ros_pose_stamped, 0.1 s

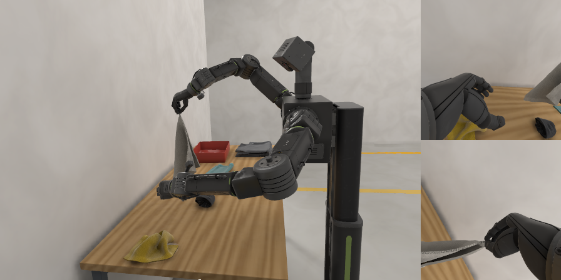R 583 -83 501, 24 -39 -89, 97 18 18, 0, tips 13 38 102, 18 48 105, 3 46 104, -11 44 103, -23 45 92. L 529 241 260, 0 -87 -50, -100 0 0, 52, tips 12 -7 104, 18 -72 105, 3 -71 105, -11 -71 102, -23 -74 92. Base. Camera 168 1248 676, 20 -95 -22, -98 -19 -6
right_pose: {position: {x: 0.5833, y: -0.0827, z: 0.5006}, orientation: {x: 0.636, y: 0.735, z: -0.068, w: 0.224}}
right_gripper: {position: 0.0000}
right_thumb: {thumb_x: 0.0126, thumb_y: 0.0376, thumb_z: 0.1016}
right_index: {index_x: 0.0179, index_y: 0.0483, index_z: 0.1053}
right_middle: {middle_x: 0.0031, middle_y: 0.0465, middle_z: 0.1036}
right_ring: {ring_x: -0.0106, ring_y: 0.0440, ring_z: 0.1025}
right_little: {little_x: -0.0231, little_y: 0.0452, little_z: 0.0919}
left_pose: {position: {x: 0.5287, y: 0.2408, z: 0.2605}, orientation: {x: 0.613, y: -0.612, z: 0.355, w: 0.353}}
left_gripper: {position: 0.0515}
left_thumb: {thumb_x: 0.0121, thumb_y: -0.0072, thumb_z: 0.1043}
left_index: {index_x: 0.0178, index_y: -0.0717, index_z: 0.1050}
left_middle: {middle_x: 0.0028, middle_y: -0.0710, middle_z: 0.1050}
left_ring: {ring_x: -0.0109, ring_y: -0.0715, ring_z: 0.1021}
left_little: {little_x: -0.0229, little_y: -0.0740, little_z: 0.0917}
base: {forward: 0.0000, left: 0.0000, turn_left: 0.000}

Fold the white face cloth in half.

right_pose: {position: {x: 0.5833, y: -0.0828, z: 0.5007}, orientation: {x: 0.636, y: 0.735, z: -0.068, w: 0.224}}
right_thumb: {thumb_x: 0.0145, thumb_y: 0.0446, thumb_z: 0.0986}
right_index: {index_x: 0.0172, index_y: 0.0404, index_z: 0.1024}
right_middle: {middle_x: 0.0032, middle_y: 0.0461, middle_z: 0.1040}
right_ring: {ring_x: -0.0106, ring_y: 0.0439, ring_z: 0.1025}
left_pose: {position: {x: 0.5307, y: 0.2233, z: 0.2599}, orientation: {x: 0.603, y: -0.607, z: 0.362, w: 0.370}}
left_gripper: {position: 0.0518}
left_thumb: {thumb_x: 0.0121, thumb_y: -0.0078, thumb_z: 0.1043}
left_index: {index_x: 0.0178, index_y: -0.0719, index_z: 0.1050}
left_middle: {middle_x: 0.0029, middle_y: -0.0704, middle_z: 0.1050}
left_ring: {ring_x: -0.0109, ring_y: -0.0708, ring_z: 0.1021}
left_little: {little_x: -0.0229, little_y: -0.0739, little_z: 0.0917}
base: {forward: 0.0000, left: -0.0002, turn_left: 0.000}
